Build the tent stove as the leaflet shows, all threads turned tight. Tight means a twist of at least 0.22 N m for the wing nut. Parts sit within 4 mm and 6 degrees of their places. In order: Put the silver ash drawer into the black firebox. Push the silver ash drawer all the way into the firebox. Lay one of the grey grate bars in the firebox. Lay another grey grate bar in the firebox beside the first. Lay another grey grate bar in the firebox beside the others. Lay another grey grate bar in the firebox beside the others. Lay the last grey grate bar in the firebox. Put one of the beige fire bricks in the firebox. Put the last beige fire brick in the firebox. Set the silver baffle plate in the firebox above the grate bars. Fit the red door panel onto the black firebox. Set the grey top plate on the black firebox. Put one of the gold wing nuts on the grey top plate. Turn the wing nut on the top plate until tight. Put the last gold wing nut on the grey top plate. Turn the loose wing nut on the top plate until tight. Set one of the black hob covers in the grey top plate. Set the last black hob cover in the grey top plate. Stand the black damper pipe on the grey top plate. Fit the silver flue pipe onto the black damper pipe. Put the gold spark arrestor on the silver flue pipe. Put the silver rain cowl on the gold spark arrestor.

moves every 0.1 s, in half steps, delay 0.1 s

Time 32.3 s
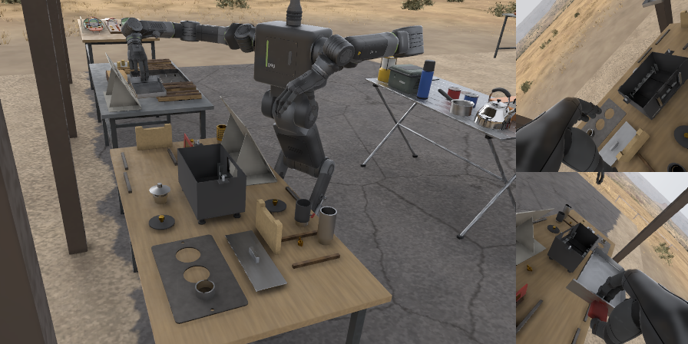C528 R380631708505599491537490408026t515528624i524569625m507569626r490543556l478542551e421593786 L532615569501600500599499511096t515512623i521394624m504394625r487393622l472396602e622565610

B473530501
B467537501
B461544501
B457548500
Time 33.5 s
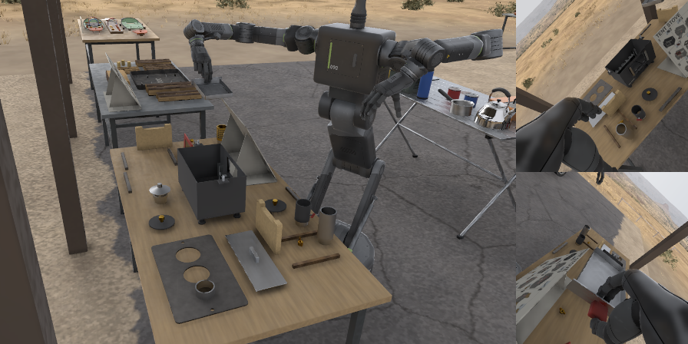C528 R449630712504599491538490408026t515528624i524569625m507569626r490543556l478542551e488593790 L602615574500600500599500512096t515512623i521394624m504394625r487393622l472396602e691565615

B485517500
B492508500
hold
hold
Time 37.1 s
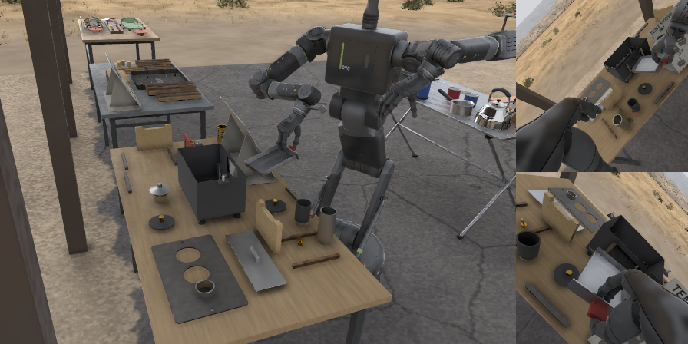C528 R536679641507600503416507447026t516527624i524569625m507568625r490543556l478542551e508637718 L612615574500600500599500512096t515512623i521394624m504394625r487393622l472396602e701565616

R466586493500520500500
R467574496499516502500
R473560498499512502500
R481536499499508502500t501528490
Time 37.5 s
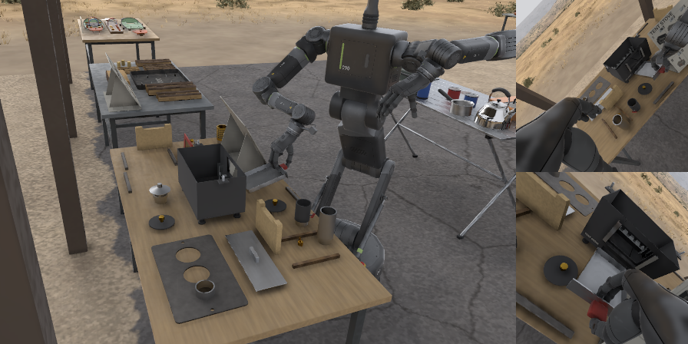C528 R529698639508600503409509459026t516527624i524569625m507568625r490543556l478542551e512643719 L612615574500600500599500512096t515512623i521394624m504394625r487393622l472396602e701565616

hold
hold
hold
hold
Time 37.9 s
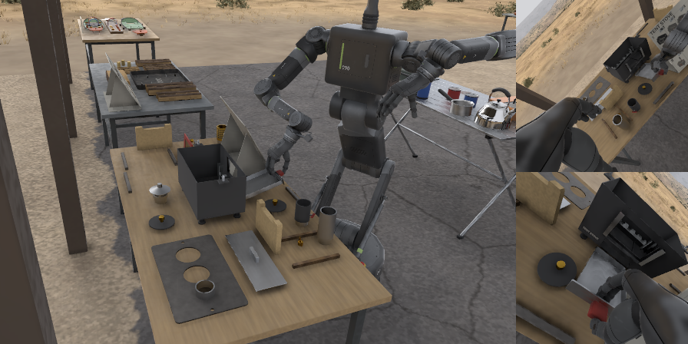C528 R527703639508600503408509462026t515527624i524569625m507569625r490543556l478542551e514644719 L612615574500600500599500512096t515512623i521394624m504394625r487393622l472396602e701565616

hold
R499494504499500504500
R498494506
R496494505
Rt504528490m498481491e495492496
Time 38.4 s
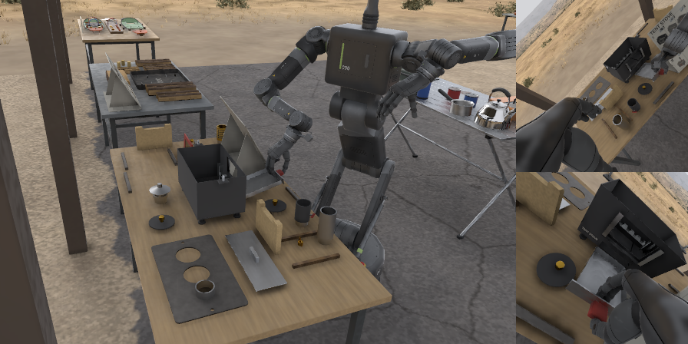C528 R527703639508600503408508462026t515527624i524569625m507569625r490543556l478542551e513644720 L612615574500600500599500512096t515512623i521394624m504394625r487393622l472396602e701565616

R499496504
R499496504501500503500
hold
R497494501499500502500
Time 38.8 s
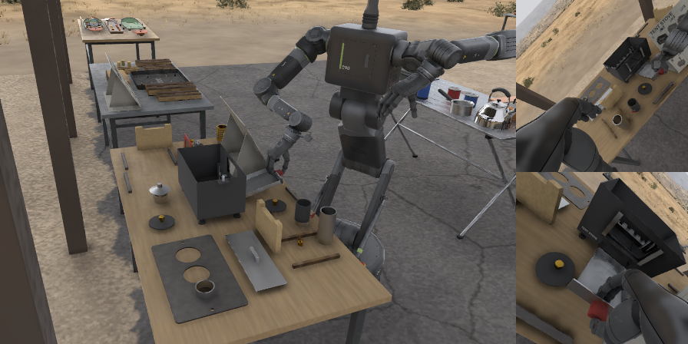C528 R526703639507600503408508462026t516527624i524569625m507569625r490543556l478542551e513643720 L612615574500600500599500512096t515512623i521394624m504394625r487393622l472396602e701565616

R490490498499500497500
R482486497500500496500
R475484497500500496500
R477484498499500497500
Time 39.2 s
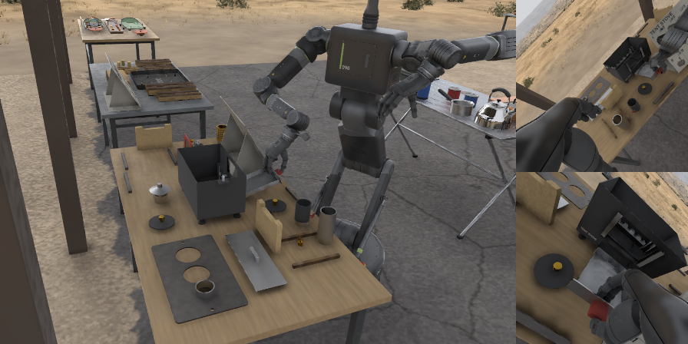C528 R524702639510599504408511462026t516527624i524569625m507569625r490543556l478542551e512643720 L612615574500600500599500512096t515512623i521394624m504394625r487393622l472396602e701565616

R482484497
R484482496
R486482497
R486484497
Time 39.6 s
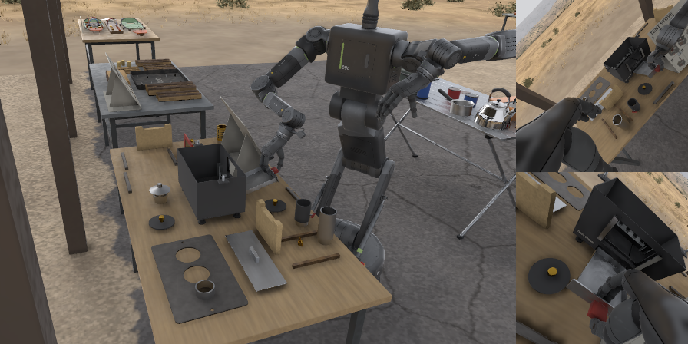C528 R521699638512599504408512462026t516527624i524569625m507569625r490543556l478542551e510641720 L612615574500600500599500512096t515512623i521394624m504394625r487393622l472396602e701565616

R490492498499500504500t502528490
R494502500497500507500
R497508501496500511500
R499512502495500513500
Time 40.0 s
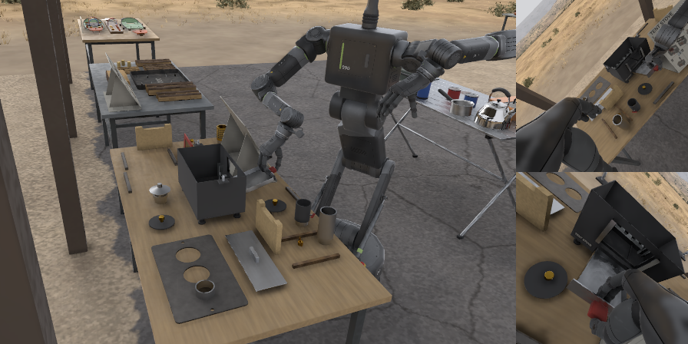C528 R519699637510599503408510462026t515527624i524569625m507569625r490543556l478542551e510640720 L612615574500600500599500512096t515512623i521394624m504394625r487393622l472396602e701565616

R501514503492500514500
R501516503492500514500
R501516503494500515500
R499516502495500513500
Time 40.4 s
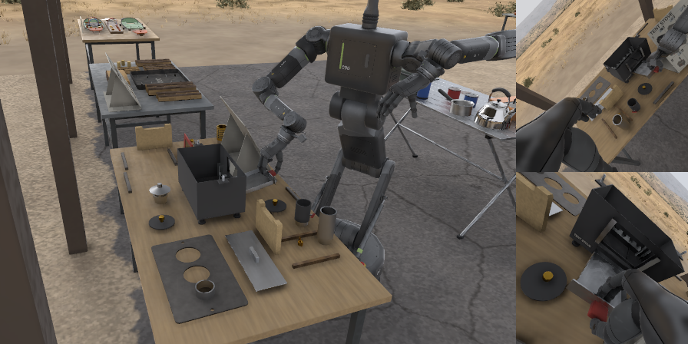C528 R519703637502600500407502462026t515527624i524569625m507569625r490543556l478542551e512642720 L612615574500600500599500512096t515512623i521394624m504394625r487393622l472396602e701565616

R496514500495500513500
R489514500495500513500
R487516499494500515500
R486516499494500515500
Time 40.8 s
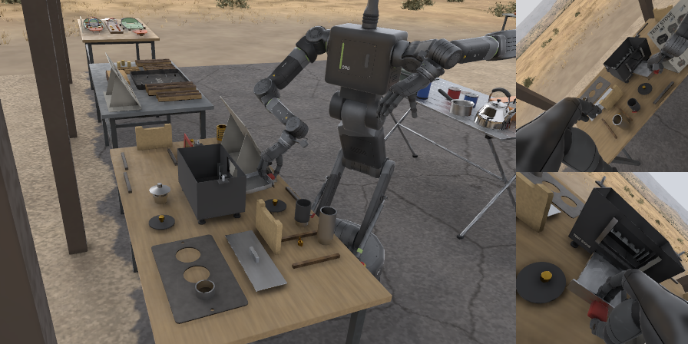C528 R518707636495600497408494462026t515527624i524569625m507569625r490543556l478542551e513644720 L612615574500600500599500512096t515512623i521394624m504394625r487393622l472396602e701565616

R488514498493500512500
R490510498494500510500
hold
R497498501
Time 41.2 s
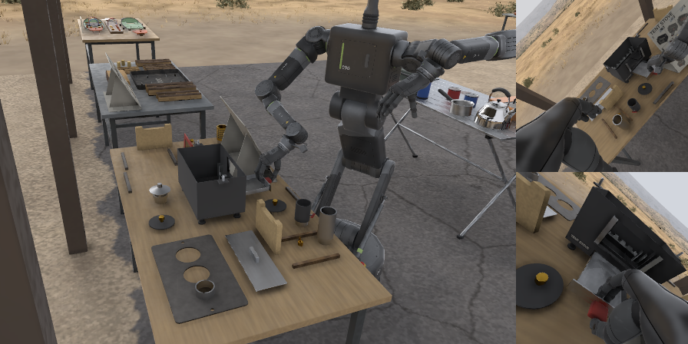C528 R515710635488599494408487462026t515527624i524569625m507569625r490543556l478542551e515646720 L612615574500600500599500512096t515512623i521394624m504394625r487393622l472396602e701565616

hold
hold
R497496501
R486498497
R474498490
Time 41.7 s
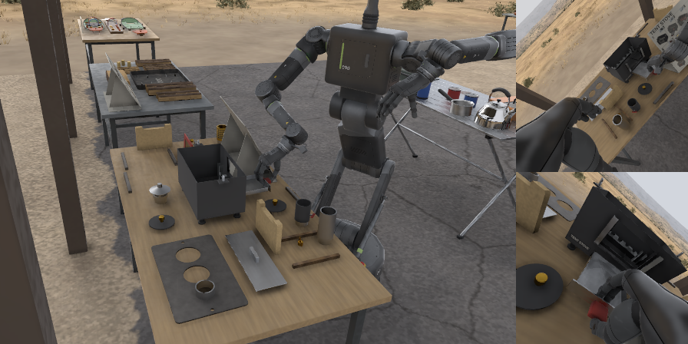C528 R515710635488599494408487462026t515527624i524569625m507569625r490543556l478542551e515646720 L612615574500600500599500512096t515512623i521394624m504394625r487393622l472396602e701565616

R459500484499502504500e495488485
R452500481
R443500480
R439498481499500504500
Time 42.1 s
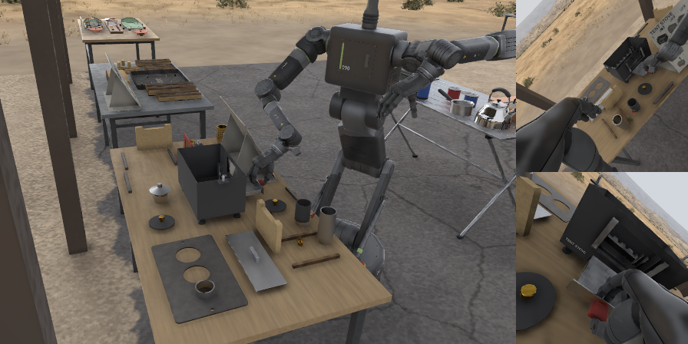C528 R507711632487599494408486463026t515527624i524569625m507569625r490543556l478542551e514644718 L612615574500600500599500512096t515512623i521394624m504394625r487393622l472396602e701565616

R441498481498500506500
R450500485
R469496490
R488496498
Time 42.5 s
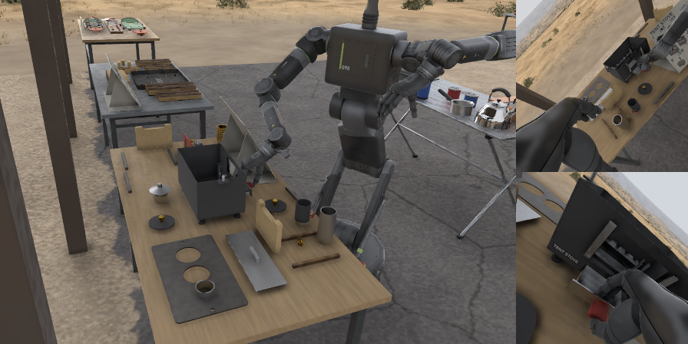C528 R496712628486599494408485463026t515527624i524569625m507569625r490543556l478542551e514642715 L612615574500600500599500512096t515512623i521394624m504394625r487393622l472396602e701565616

hold
hold
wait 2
R499496502500500500500t502521494i498487496m499485494
Rt501507498i499495499m500495498
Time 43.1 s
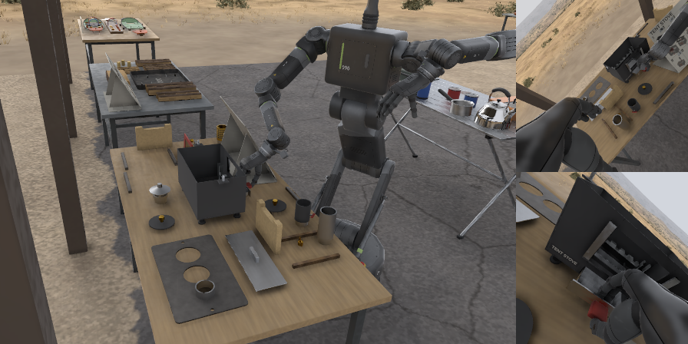C528 R495712627486599493408484463026t515527624i524569625m507569625r490543556l478542551e514642715 L612615574500600500599500512096t515512623i521394624m504394625r487393622l472396602e701565616

Rt500499500i500501500m500501500
Ri500502500
Rt500499500i500502500m500502500
Rt500499500i500502500m500502500
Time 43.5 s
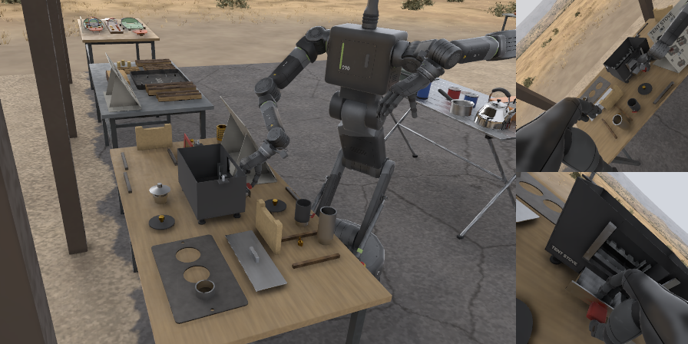C528 R495712627486599494408485463031t515524624i524570625m507570626r490543556l478542551e514642714 L612615574500600500599500512096t515512623i521394624m504394625r487393622l472396602e701565616

Rt500497500i500504500m500504500
Ri500502500m500503500
Rt500497500m500501500r500499502l500499502
R501500503r500496504l501497503
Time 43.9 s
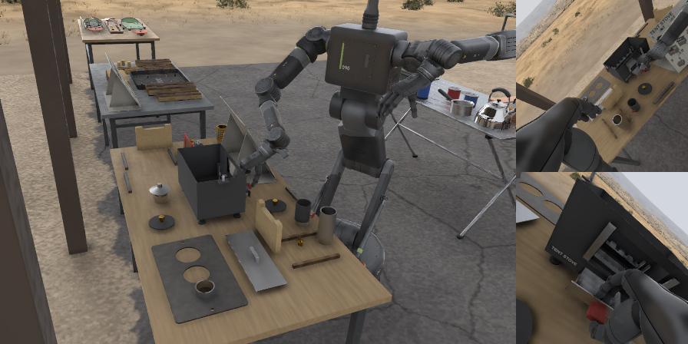C528 R495712627486599493408484463037t515522624i524574625m507574626r490543556l478542551e514642714 L612615574500600500599500512096t515512623i521394624m504394625r487393622l472396602e701565616

R501496503r500497503
R501484503r500498503l501498503
R501468503r500501505l500501504
R507458505499500504500l500501504e483486506
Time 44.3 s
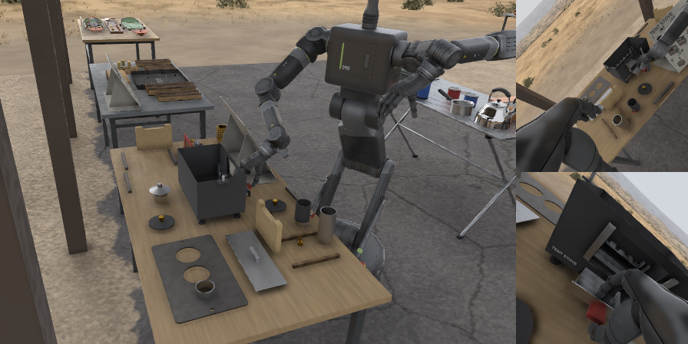C528 R496711627486599494408484463038t515521624i524573625m507573626r490539560l479538554e514642715 L612615574500600500599500512096t515512623i521394624m504394625r487393622l472396602e701565616

R517462511496500509500r500501503e488492508
R540482520493500519500r500500502l500500502e502508511
R558504527489500528500r500500502e519526512
R566522528488500532500
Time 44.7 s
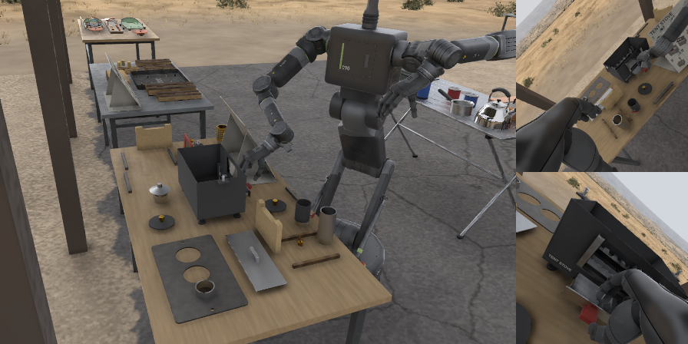C528 R498704629480598491409478464038t515521624i524573625m507573626r490541565l479539558e512641717 L612615574500600500599500512096t515512623i521394624m504394625r487393622l472396602e701565616

R559530525488498530500
R535538516493500519500
R508544507496500509500
R480534496
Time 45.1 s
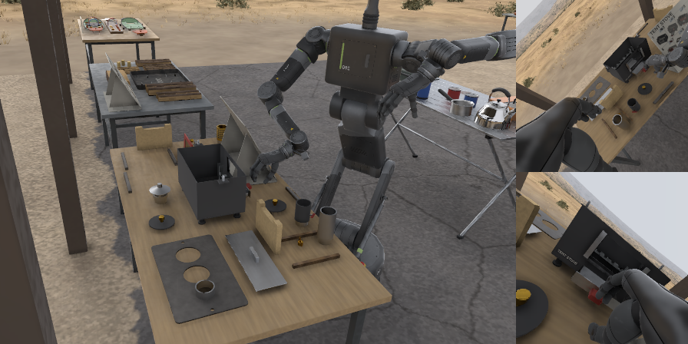C528 R509710633462591484416459465038t515521624i524573625m507573626r490541566l478539559e518647717 L612615574500600500599500512096t515512623i521394624m504394625r487393622l472396602e701565616

R466518489
R456504485
R456500485
R459500489
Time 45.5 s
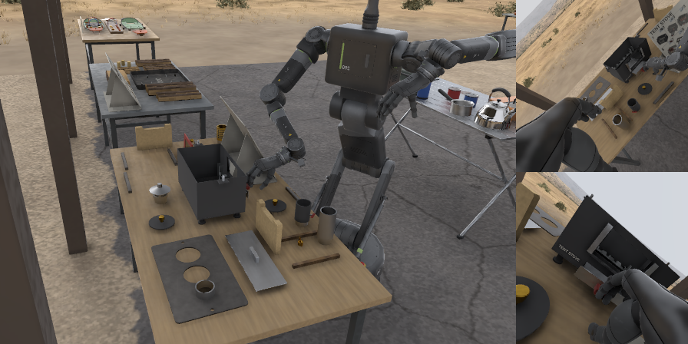C528 R504714631461591484416458466037t515521624i524573625m507572625r490541566l478539559e520648716 L612615574500600500599500512096t515512623i521394624m504394625r487393622l472396602e701565616

R466498489m500502500e494488489
R473498492e494488489
R481498495
R490500498m500503501
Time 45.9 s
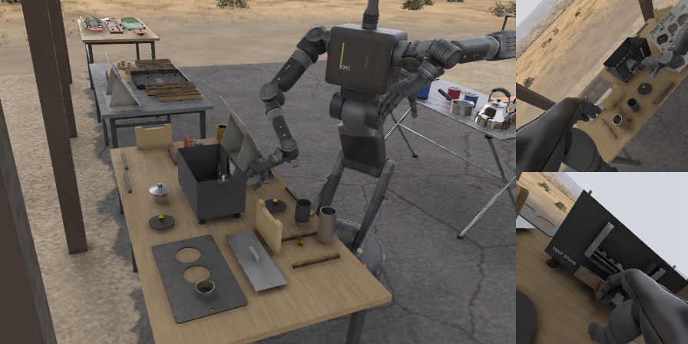C528 R497714628461591484416458466037t515521624i524573625m506571625r490541566l478539559e519646714 L612615574500600500599500512096t515512623i521394624m504394625r487393622l472396602e701565616

Rm500504501
hold
hold
R499498502
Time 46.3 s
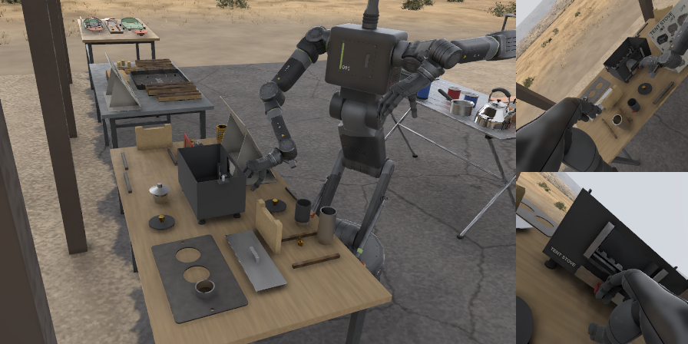C528 R496715628461591484416458466038t515521624i524573625m506573625r490541566l478539559e519646714 L612615574500600500599500512096t515512623i521394624m504394625r487393622l472396602e701565616

hold
hold
R509494505
R518488509
R525476512m500499500
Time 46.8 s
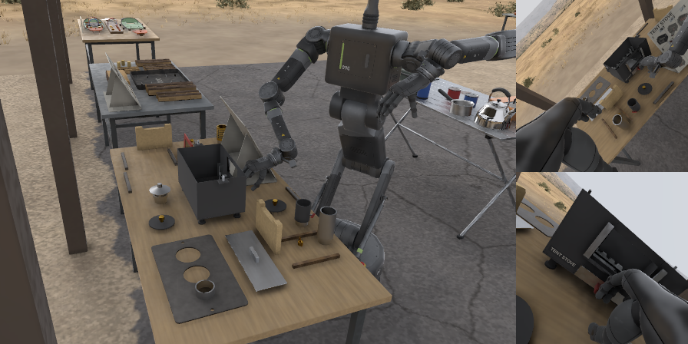C528 R497714628461591484416458466039t515521624i524573625m506575625r490541566l478539559e519646714 L612615574500600500599500512096t515512623i521394624m504394625r487393622l472396602e701565616

R527460513
R525438512
R522422511m500499500
R516420508e471476508
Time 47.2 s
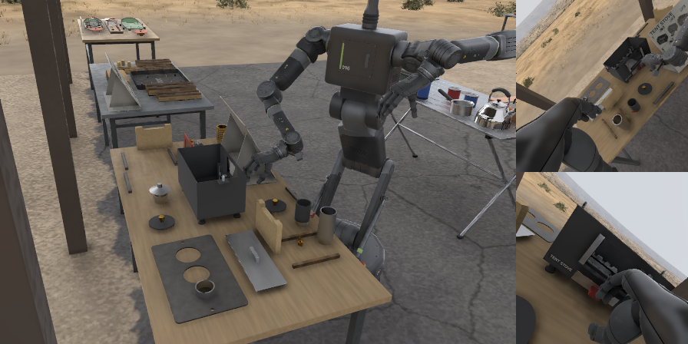C528 R502706630461591483416458466038t515520624i524573625m506574625r490541566l478539559e516645716 L612615574500600500599500512096t515512623i521394624m504394625r487393622l472396602e701565616

R512430507e475476503
R507458505
hold
hold
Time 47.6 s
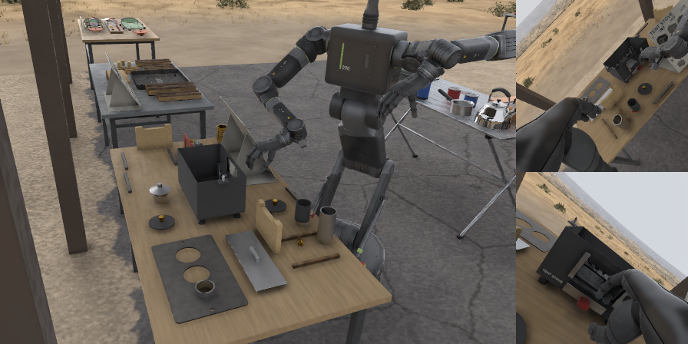C528 R504694631461591483416458466038t515520624i524573625m506573625r490541566l478539559e512641718 L612615574500600500599500512096t515512623i521394624m504394625r487393622l472396602e701565616

hold
hold
hold
R501500503
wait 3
R533514498504500489500t500504500i500495500m500495500
R566528491508500479500
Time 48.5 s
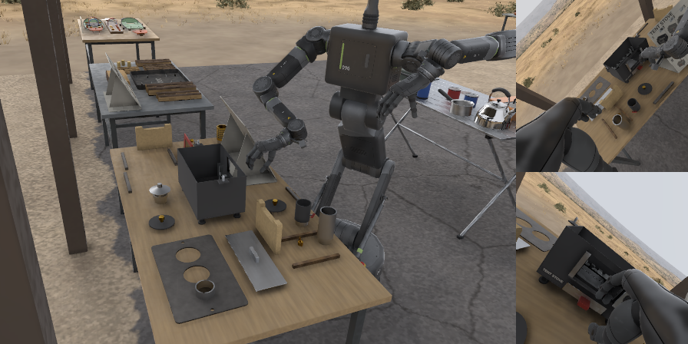C528 R504695631461591484416458466038t515521624i524573625m506573625r490541566l478539559e512641718 L612615574500600500599500512096t515512623i521394624m504394625r487393622l472396602e701565616

R594540485512500470500t500504500
R597542482512500468500t501507499i499496499m500496499r500500499e547520462
R601546483515500467500t500500501i500499500m500499500r500499500e549518461
R596544484514500469500t500499500i500501500m500501500e551516462
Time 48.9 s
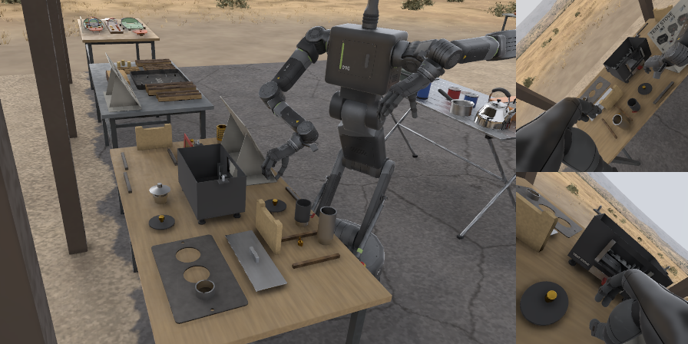C528 R523703628480598492410478463025t515527624i523567625m506567625r490541566l478539559e519645713 L612615574500600500599500512096t515512623i521394624m504394625r487393622l472396602e701565616

R591542486512500470500r500500501e552518466
R582536489510500474500m500501500e548514471
R552522494507500483500
hold
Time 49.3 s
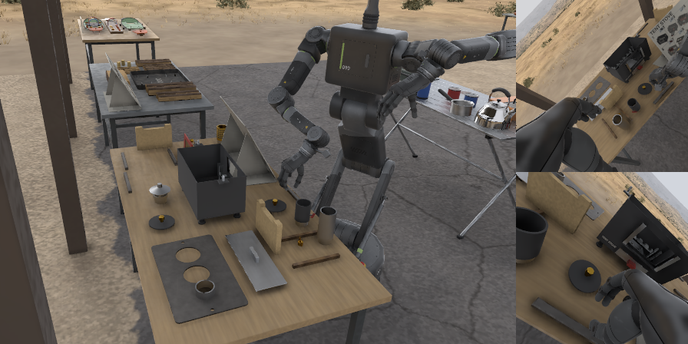C528 R540711626498600500407498462028t515525624i524568625m506568625r490540566l478539559e529649706 L612615574500600500599500512096t515512623i521394624m504394625r487393622l472396602e701565616

hold
R497498501
hold
hold
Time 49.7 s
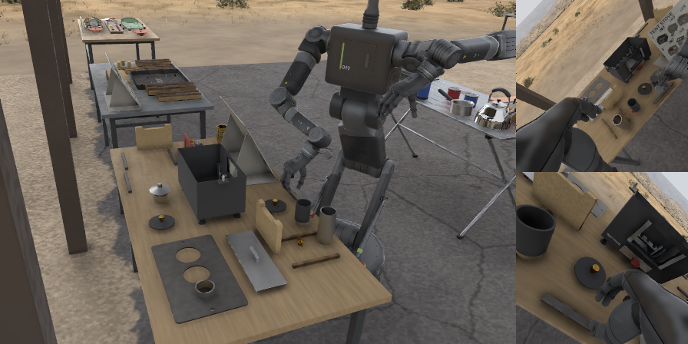C528 R542712625500600501407500462028t515525624i524569625m506568625r490540566l478539559e530649705 L612615574500600500599500512096t515512623i521394624m504394625r487393622l472396602e701564616

R513498539
R524498576500502500500
R531500602
R528496593498502499500e479520559
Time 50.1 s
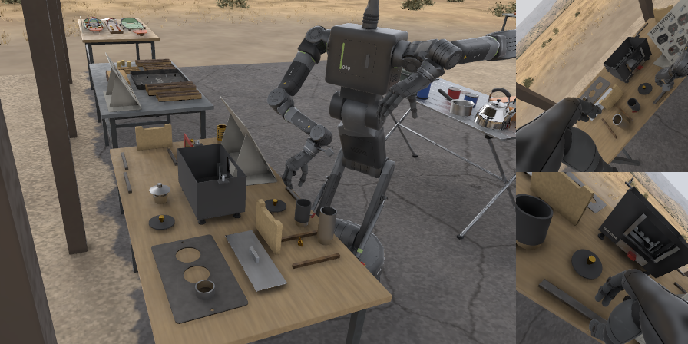C528 R544712634500600501407500463028t515525624i524569625m506568625r490540566l478539559e529651710 L612615574500600500599500512096t515512623i521394624m504394625r487393622l472396602e701565616

R521498562e486510535
R508498524
hold
hold
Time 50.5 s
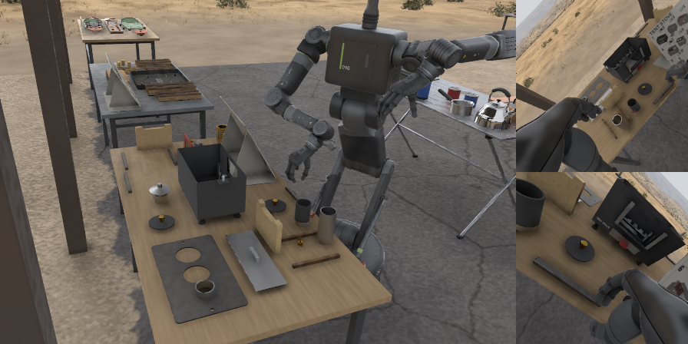C528 R548712644500600500407500463029t515525624i524569625m506568625r490540566l478539559e526654718 L612615574500600500599500512096t515512623i521394624m504394625r487393622l472396602e701565616

hold
hold
R495498468
R489498434
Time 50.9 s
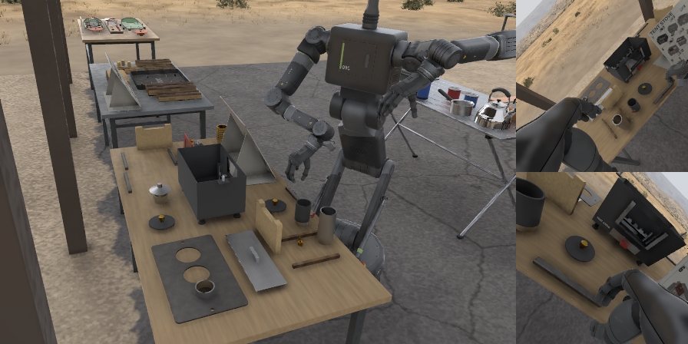C528 R548712644500600500407500463029t515525624i524569625m506568625r490540566l478539559e526653718 L612615574500600500599500512096t515512623i521394624m504394625r487393622l472396602e701565616

R486496409500498500500
R486498415
R491498445
R495498479
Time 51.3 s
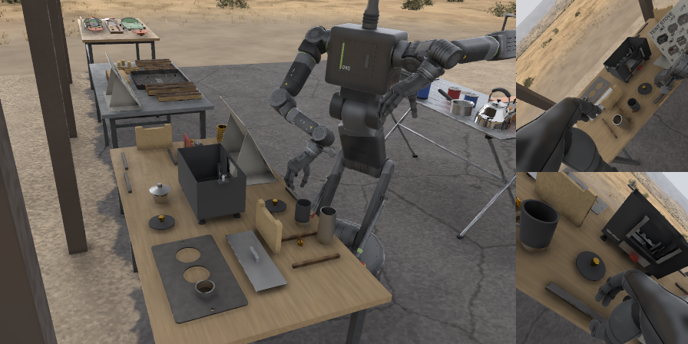C528 R545712627500600501407500462029t515525624i524569625m506568625r490540566l478539559e531651708 L612615574500600500599500512096t515512623i521394624m504394625r487393622l472396602e701565616

hold
hold
hold
R499512502
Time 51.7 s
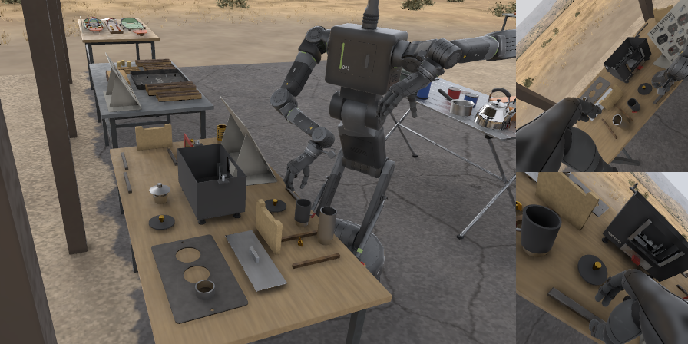C528 R545712626500600500407500462029t515525624i524569625m506568625r490540566l478539559e532650706 L612615574500600500599500512096t515512623i521394624m504394625r487393622l472396602e701565616

R499528502e508502497
R499540502e512504496
R499540502
R499534502
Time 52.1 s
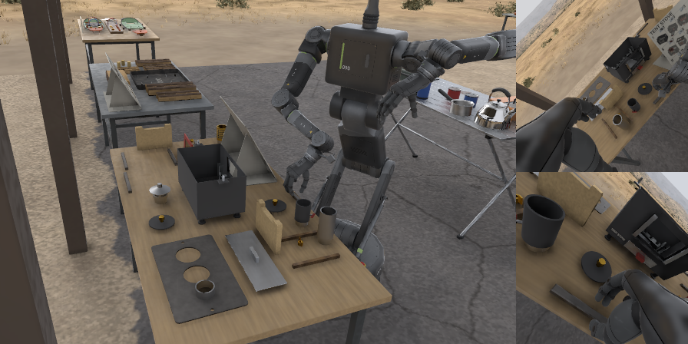C528 R545718626500600500407500462029t515525624i524569625m506568625r490540566l478539559e533651705 L612615574500600500599500512096t515512623i521394624m504394625r487393622l472396602e701565616

R499526504
R501514503
hold
hold
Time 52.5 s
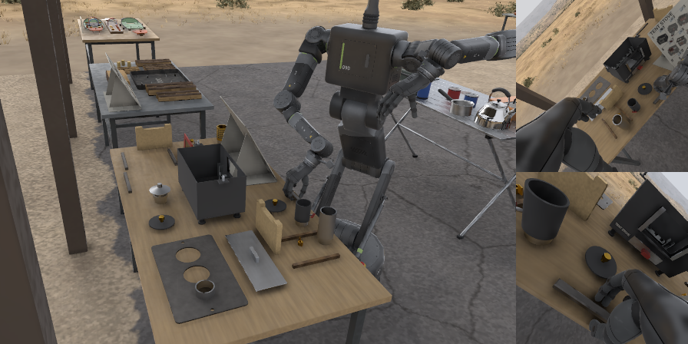C528 R545722626500600500407500462028t515525624i524569625m506568625r490540566l478539559e536652705 L612615574500600500599500512096t515512623i521394624m504394625r487393622l472396602e701565616

hold
Rt500504500i500496500m500495500
hold
Ri500495500m500495500
Rt500503500i500495500m500495500
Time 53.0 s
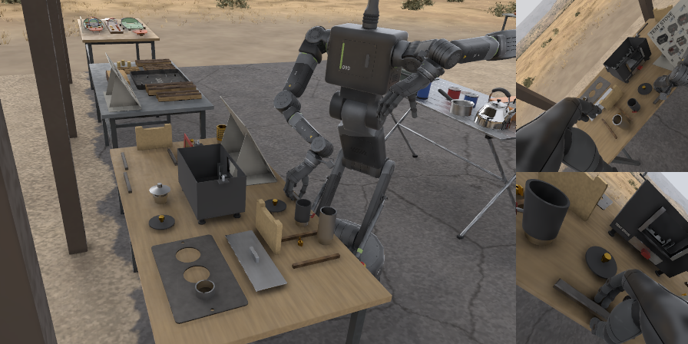C528 R545722626500600500407500462022t515528624i524566625m506564625r490540566l478539559e536652705 L612615574500600500599500512096t515512623i521394624m504394625r487393622l472396602e701565616

Ri500495500m500495500
Rt500503501i500495500m500495500
Rt500503501i500495500m500500499
Rt500504500i500495500m500501500
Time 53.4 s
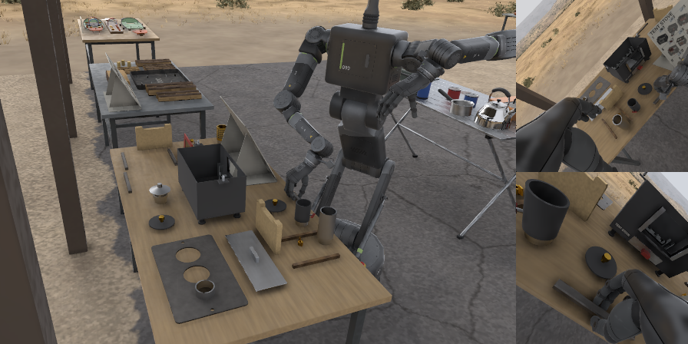C528 R545722626500600500407500462014t515531624i524560626m506559626r490540566l478539559e536652705 L612615574500600500599500512096t515512623i521394624m504394625r487393622l472396602e701565616

hold
Rt501510497i499495498m500495499r500500499
Rt502519493i498491496m499490496r500500497l501500497
Rt503526489i497488494m499488494
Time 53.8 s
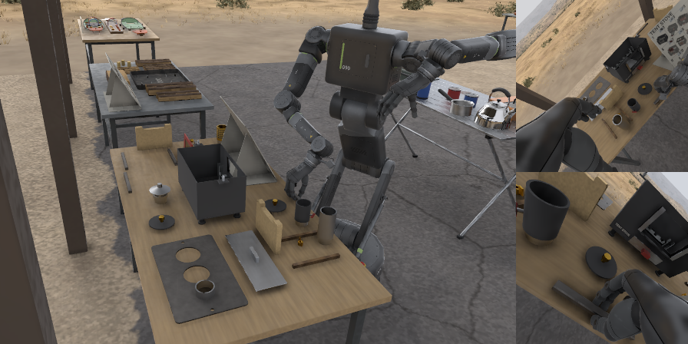C528 R545722626500600500407500462010t515533624i524558626m506559625r490540566l479539559e536652705 L612615574500600500599500512096t515512623i521394624m504394625r487393622l472396602e701565616

R497498501t503525490r500500497
R497496501i498487495m499488495r500500497l500500498
R497490501r500500497l500500498
R499484502r500500497l500501498
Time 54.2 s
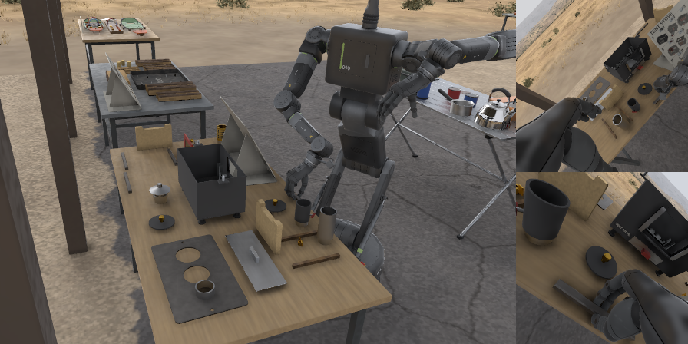C528 R545722626500600500407500462009t515534624i524558625m506558625r490540562l479539556e536652705 L612615574500600500599500512096t515512623i521394624m504394625r487393622l472396602e701565616

R499472502
R499458502r500500497l500501498
R497440507498496499500
R493422517500488500500e453480516
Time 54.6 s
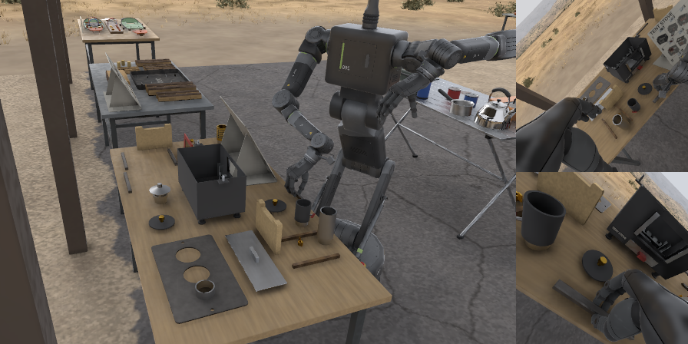C528 R545717626500600500407500462008t515534624i524558625m505558625r491540559l479541553e534651706 L612615574500600500599500512096t515512623i521394624m504394625r487393622l472396602e701565616

R488408530500478500500r499501499l500501498e433474528
R482396540500468500500e421466538
R476392546500464500500e417460549
R470388549500462500500r500501499e418452552
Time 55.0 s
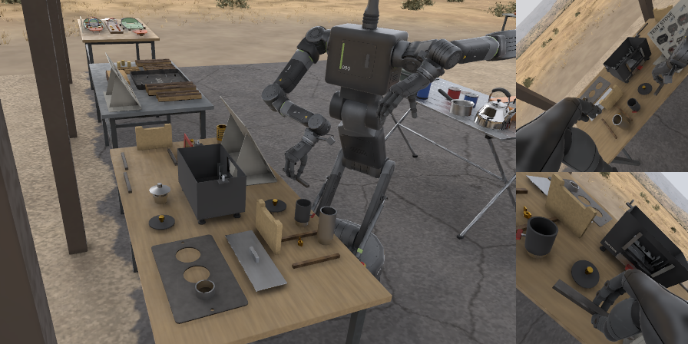C528 R542699632500600500415500448008t515534624i524558625m505558625r490541557l478542551e522647711 L612615574500600500599500512096t515512623i521394624m504394625r487393622l472396602e701565616

R465390551500460500500e421444555
R461394551500460500500e423440560
R453394550500460500500t502524490r500502499e425434567
R448400551501460498500e433430573
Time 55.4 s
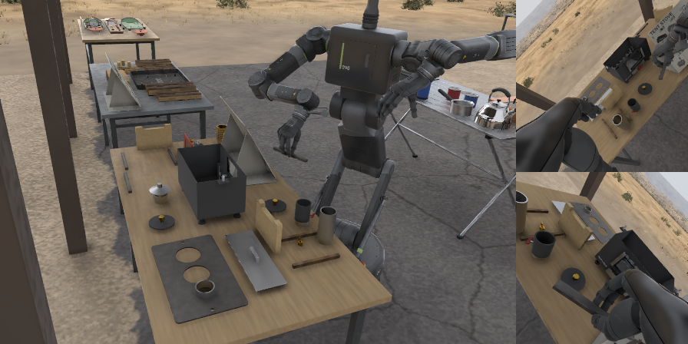C528 R535679641500600499431499428008t515534624i524558625m505558625r490542556l478542551e506637722 L612615574500600500599500512096t515512623i521394624m504394625r487393622l472396602e701565616

R439402552501460498500e437424585
R430408552500462500500
R422420551500462500500
R413426552500464500500
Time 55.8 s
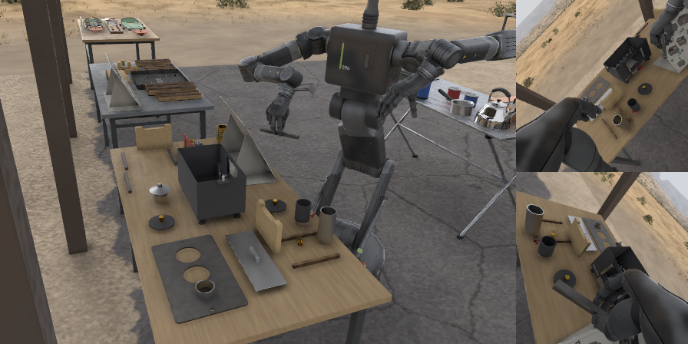C528 R523661650500600500452500412008t515534624i524558625m505558625r490543556l478542551e494623737 L612615574500600500599500512096t515512623i521394624m504394625r487393622l472396602e701565616

R406436554500464500500
R402446554500466500500
R397456555500466500500
R397462556500464500500
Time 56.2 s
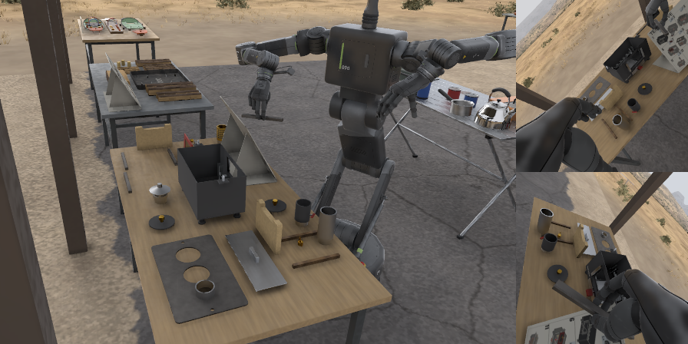C528 R505649660500600500474500403008t515534624i524558625m505558625r490543556l478542551e490610757 L612615574500600500599500512096t515512623i521394624m504394625r487393622l472396602e701565616

R399466562500464500500
R403468567500462500500
R416468566500464500500
R434472560500466500500
